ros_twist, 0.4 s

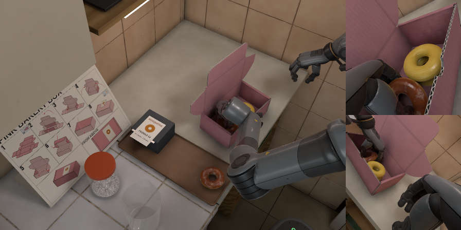R 436 -198 1049, 0 1 -100, 87 49 1, 28, tips 17 24 124, 25 69 124, 6 68 125, -13 40 67. L 537 74 911, -1 0 -100, -83 56 0, 26, tips 17 -26 123, 25 -69 125, 6 -68 125, -13 -40 67. Base. Camera 31 783 1995, 48 -41 -78, -65 -76 1

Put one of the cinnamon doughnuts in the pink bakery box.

right_twist: {linear: {x: 0.000, y: 0.000, z: 0.000}, angular: {x: 0.00, y: 0.00, z: 0.00}}
right_gripper: {position: 0.027}
right_thumb: {thumb_x: 0.000, thumb_y: 0.000, thumb_z: 0.000}
right_index: {index_x: 0.000, index_y: 0.000, index_z: 0.000}
right_middle: {middle_x: 0.000, middle_y: 0.000, middle_z: 0.000}
right_ring: {ring_x: 0.000, ring_y: 0.000, ring_z: 0.000}
left_twist: {linear: {x: 0.000, y: 0.000, z: 0.000}, angular: {x: 0.00, y: 0.00, z: 0.00}}
left_gripper: {position: 0.041}
left_thumb: {thumb_x: -0.001, thumb_y: 0.012, thumb_z: 0.001}
left_index: {index_x: 0.000, index_y: -0.004, index_z: 0.000}
left_middle: {middle_x: 0.000, middle_y: -0.004, middle_z: 0.000}
left_ring: {ring_x: 0.000, ring_y: 0.000, ring_z: 0.000}
cmd_vel: {linear: {x: 0.000, y: 0.000}, angular: {z: 0.000}}
